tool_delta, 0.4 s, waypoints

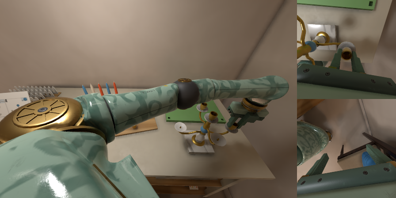R 441 617 -236, 0 100 0, 97 0 -25, 110. L 394 417 297, 0 100 0, 98 0 -20, 27. Base. Head 50 41. Camera 1389, 0 66 75, 100 0 0

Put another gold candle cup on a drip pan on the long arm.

R501500500 L501500504500499604490 B500500500
